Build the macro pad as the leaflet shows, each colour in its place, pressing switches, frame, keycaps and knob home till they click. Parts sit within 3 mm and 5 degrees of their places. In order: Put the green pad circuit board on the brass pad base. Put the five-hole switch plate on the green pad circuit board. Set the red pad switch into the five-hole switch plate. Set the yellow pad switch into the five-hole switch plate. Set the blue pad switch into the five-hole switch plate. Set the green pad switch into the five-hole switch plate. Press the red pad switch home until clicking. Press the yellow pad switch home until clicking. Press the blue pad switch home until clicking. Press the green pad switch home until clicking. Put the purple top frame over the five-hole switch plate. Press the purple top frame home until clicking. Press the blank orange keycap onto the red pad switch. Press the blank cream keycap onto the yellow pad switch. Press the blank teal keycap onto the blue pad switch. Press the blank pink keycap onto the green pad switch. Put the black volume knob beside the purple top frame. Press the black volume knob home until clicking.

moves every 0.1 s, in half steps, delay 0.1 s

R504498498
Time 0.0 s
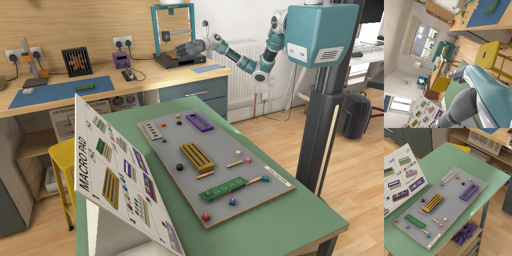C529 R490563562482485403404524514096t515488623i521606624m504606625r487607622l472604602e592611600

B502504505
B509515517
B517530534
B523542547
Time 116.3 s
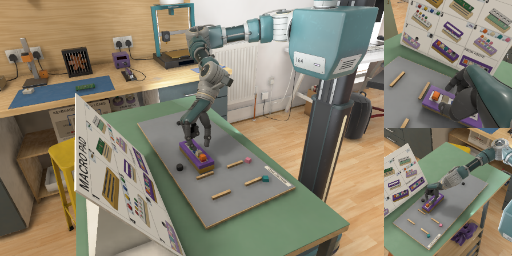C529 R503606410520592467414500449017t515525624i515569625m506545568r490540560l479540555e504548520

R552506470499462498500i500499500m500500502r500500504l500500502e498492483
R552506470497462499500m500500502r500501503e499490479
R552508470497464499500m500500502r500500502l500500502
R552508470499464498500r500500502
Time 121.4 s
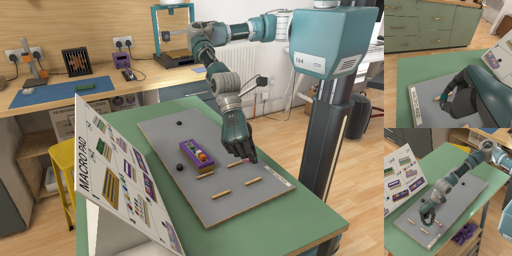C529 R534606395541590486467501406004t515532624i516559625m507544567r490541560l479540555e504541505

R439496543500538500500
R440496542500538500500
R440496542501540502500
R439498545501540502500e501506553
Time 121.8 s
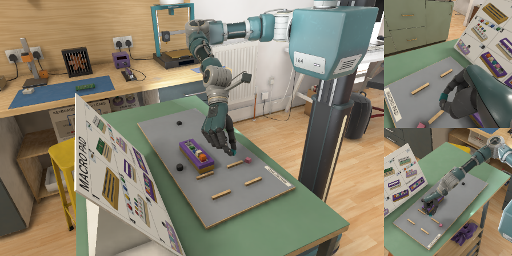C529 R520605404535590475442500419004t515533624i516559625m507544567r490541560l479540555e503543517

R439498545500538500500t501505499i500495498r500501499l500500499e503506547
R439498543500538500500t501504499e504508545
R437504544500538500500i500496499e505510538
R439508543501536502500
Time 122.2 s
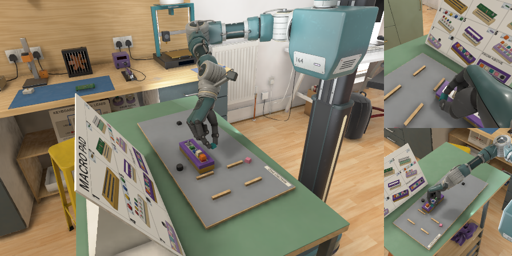C529 R506605413527590466421500439004t516532624i516559625m507544567r490542559l478540554e504544527

R450512535501528502500
R466510525500520500500
R482508513500510500500
hold
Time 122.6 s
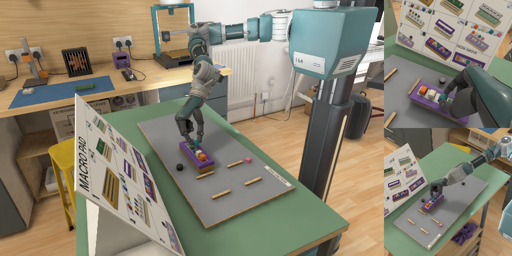C529 R495608420520590462411501455004t516532624i516559625m507544567r490542559l478540554e505547531

R502500499501500502500
hold
R505500497
R510502489
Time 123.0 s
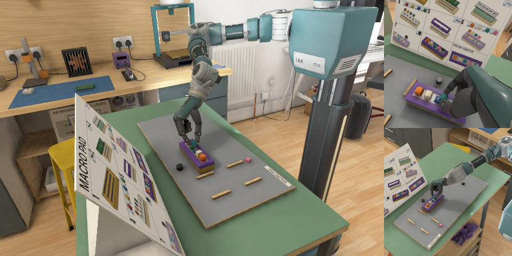C529 R495608420519590462411500455004t516532624i516559625m507544567r490542559l478540554e505547531

R513504480501502502500
R509506482
R505508491
R502508499
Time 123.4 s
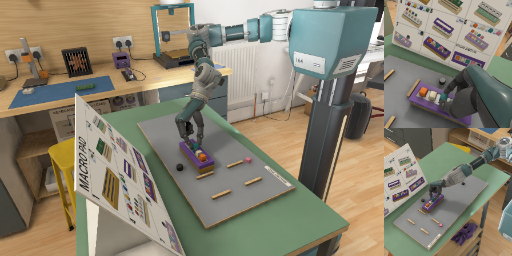C529 R496609417519591462410500456004t516532624i516559625m507544567r490542559l478540554e505548528

R503506501
R503504501
R504506498
R504510498
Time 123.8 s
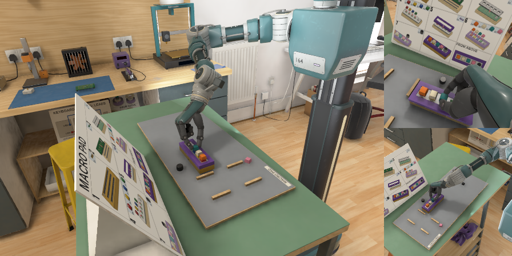C529 R496611417518591462410500456004t516532624i516559625m507544567r490542559l478540554e505549528

R504514498
R502516499
R503520501t500506498i501494498
Rt500508498i501493498m500501499r500500499
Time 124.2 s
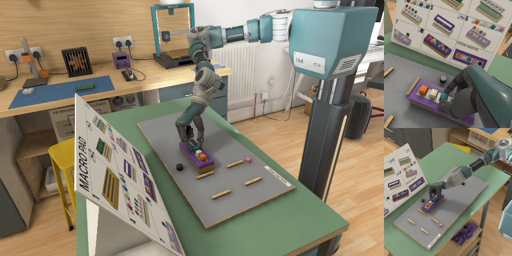C529 R496612417518591462410499456004t517532624i516559625m507544567r490542559l478540554e505551528

Rt499509498i501491497m500501498r500501498l500501499
R504514498t499510498m500501498l500501498
Rt499511497i501490497m500500498r500501498
R504512500t499509498i501492498
R504504500t500503499i500497499m500500501r500500501l500500501e499492498
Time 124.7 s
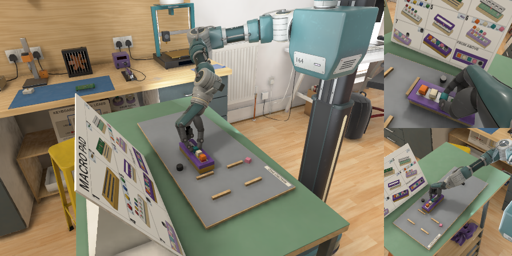C529 R496613417518590461410499456004t517532624i516558625m507545564r490543557l478541552e505551528

R504494500t500499500i500501500
R504494500t500498500i500501500
R504494500i500502500
R504492500t501498500i500502500
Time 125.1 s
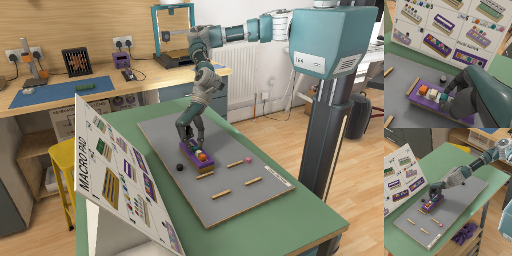C529 R496612417519591462410500456007t516530624i516560625m507545565r490543558l478541553e505549528

R504490500
R508478498500498500500t499495500i499507500m500500502r500500502l500500502
R521466497500492500500m500501503r500500503
R556478491503480501500i499505500m500499506r500498505l501498503
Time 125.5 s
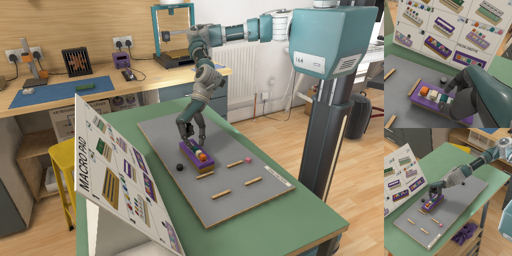C529 R498608417520591462411500454015t516526624i515566625m507545567r490543560l478541554e505547528

R590500488503468501500t499499500i500502500l501499502
R608516484503462501500i500501500m499500502r500498503l500500502e498500481
R606518484503462501500m499500502r500500502l500500502
R598520486503466501500r500500502
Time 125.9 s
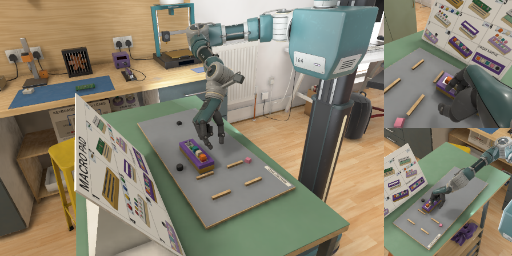C529 R518609415527591470426500433016t515525624i515569625m506544572r490540564l478540557e504547525

R590526488503472501500m500499503
R572528492500480500500l500500501
R552524493500486500500
R530514497500492500500e499502489
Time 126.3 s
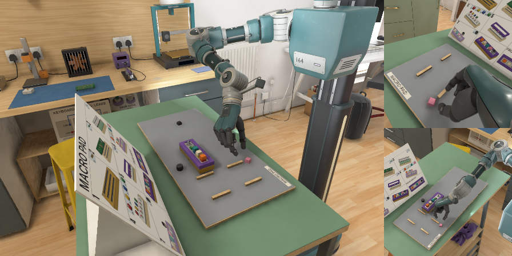C529 R533614413531592475437500422016t515525624i515569625m506543574r490540566l478540559e504551520

Rl501499501e499494494
hold
hold
hold
hold
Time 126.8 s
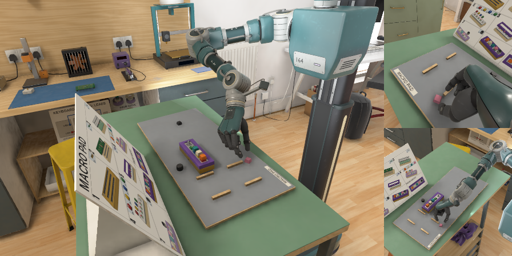C529 R534615413531592476438500421016t515525624i515569625m506543574r490540566l479539560e504551519

R507510492
R514520487
R516526488
R514522491
R507514497
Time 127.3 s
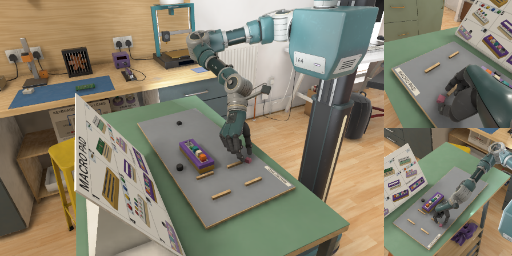C529 R537619411532592476438500421016t515525624i515569625m506543574r490540566l479539560e505555517

hold
hold
Rt500502500i500497500
Rt500505500i500495500
Ri500495500
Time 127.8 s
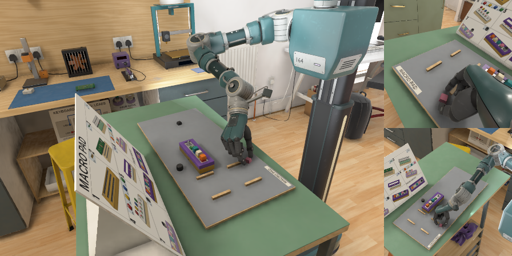C529 R537620411531592476438500421014t516526624i515568625m506543574r490540566l479539560e505556517

Rt499504500i500495500
Rt499504500i500495500
Rt500504500i501494500
Rt500504500i501494500
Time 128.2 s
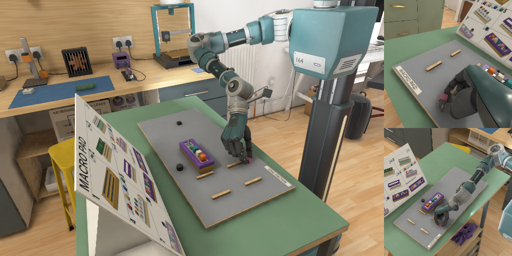C529 R537620411531592476438500421006t515531624i515561626m506543574r490540566l479539560e505556516

Rt500502500i500498500
Rt500504498i500496498m500500499
Rt501509497i501492497m500500497r500500498l500500498
Rt501512496i502489496r500500497
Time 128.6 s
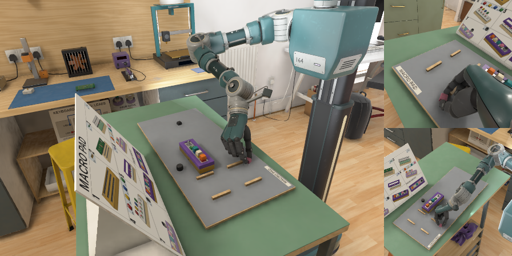C529 R537620411531592476438500421004t515532624i516559625m506543574r490540566l479539559e505556516

Rm500500497l501500497
Rm500500497r500500497
Rm500500497r500500497l501501497
Rm500500497
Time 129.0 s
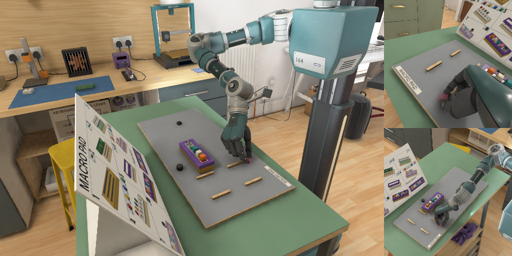C529 R537620411531592476438500421003t515533624i516558625m506544570r491540562l479539556e505556517

R504496498m500500497r500500497l500500498
R504480498m500500497l500500498
R500462500m500500497r499501497l500500498
R487442504500504500500
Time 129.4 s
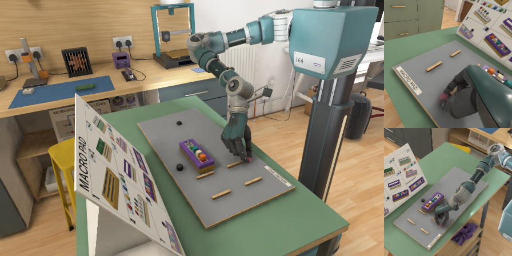C529 R537617411531592476438500421003t515533624i516558625m506544566r491540559l479540553e505553517

R472434511500510500500m500500497l500501499e494450520
R447450519500518500500
R424474528500524500500m500501498r500501499l500501499
R411490532500528500500
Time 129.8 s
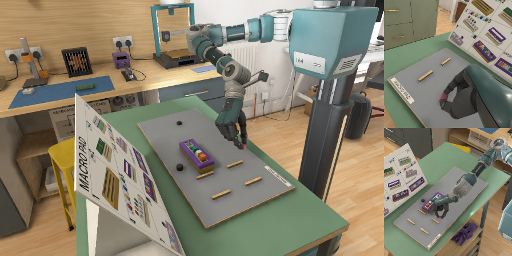C529 R528607414529592473431500428003t515533624i516558625m506544563r490541557l479541552e504546524

R408492531500528500500
R410496530500528500500r500501499l500501499e505490538
R414498528501526502500e505492529
R422502527501524502500e504494522
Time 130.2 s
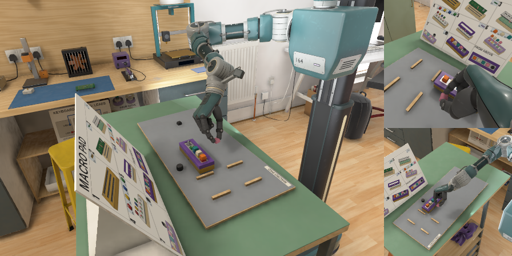C529 R508605420523592467418500443003t515533624i516558625m506545562r490542556l478542551e505544532

R432508524500520500500
R445510520500514500500
R461510512501508502500
R481506507501504502500
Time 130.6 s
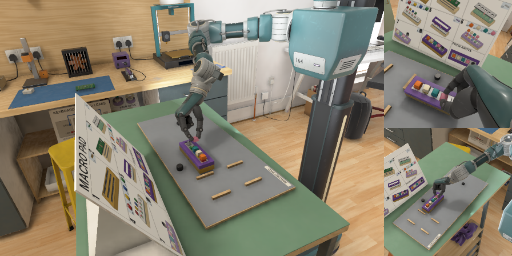C529 R494607425519592465411501454003t515533624i516558625m506545562r490542556l478542551e506545535

hold
hold
hold
R507502488500504500500
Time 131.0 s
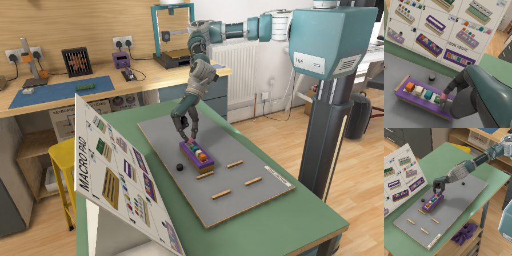C529 R492608426518592465411500455003t515533624i516558625m506545562r490542556l478542551e506545535

R513506480500508500500
R512508483
R507508492
R502508499
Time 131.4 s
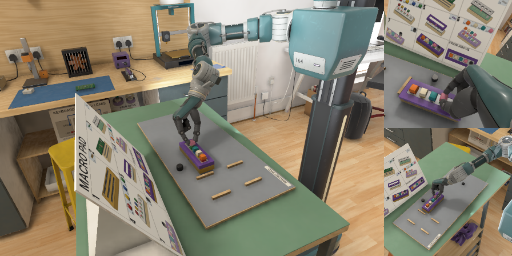C529 R494609423517592464409500458003t515533624i516558625m506545562r490542556l478542551e505547532

R503506501
R504506500t502510497r500501500
R504506498
R504510498
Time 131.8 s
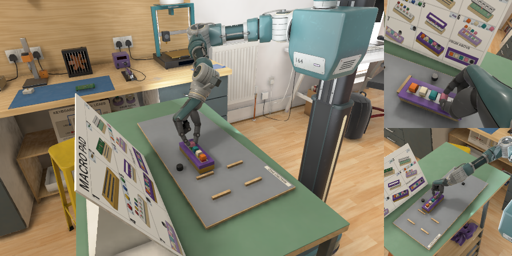C529 R494611423517592464409500458003t515533624i516558625m506545562r490543556l478542551e505548532

R502512499
R502516499
R503520501
R504520500
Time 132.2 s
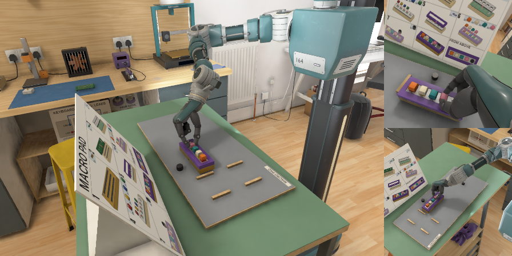C529 R493612423517592464409500458004t516533624i516558625m506545562r490543556l478542551e505549532

R504518498502502499500
hold
hold
R504506500t500508498i501493498
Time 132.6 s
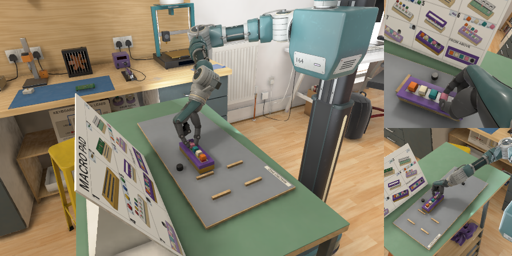C529 R493612423516592463409500458004t517532624i516558625m506545562r490543556l478542551e505549532

R504496500t500503499i500498499e499488503
R504496498t500499500i500501500
R504496498t500499500i500501500
R504494500t501498500i500502500
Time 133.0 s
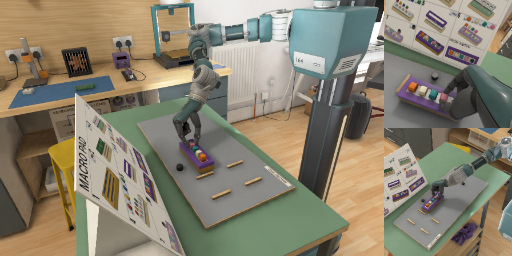C529 R493612423517592464409501458006t516531624i516559625m506545562r490543556l478542551e505548531

R504490500t501500500i500500499
R504474498t500497500i499503500
R499462494t499494500i499509500m500499504r500498504l500498503
R480468472497498499500i499509501r500499503l500499503
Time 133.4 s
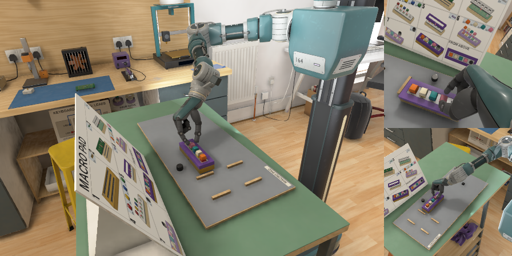C529 R493607422517592464409500459011t516528624i515563625m507545563r490543557l478542551e505546532

R461490448494496496500m500499508r500498507l501498506
R453516436492494497500m500500505r500499505l501499503e494512452
R457538443492496497500i500501500m500501504r500500504e496520446
R470544461495498498500m500500502r500500502l500500502
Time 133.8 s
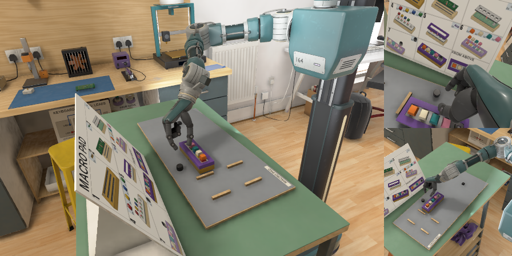C529 R484609411520590460410501456017t516524624i515570626m507544571r490541563l479540556e504547522

R485540478496498500500m500500502r500500502
R496524491m500500502
Rm500500502r500499501l500500502
R502500499
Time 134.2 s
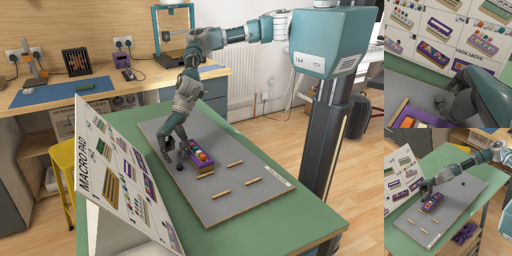C529 R482615408521589459411500455018t516524624i515570626m507544573r490540566l478540559e504551519

hold
R504502498
R507512492l501499500
R510524484
R510528484
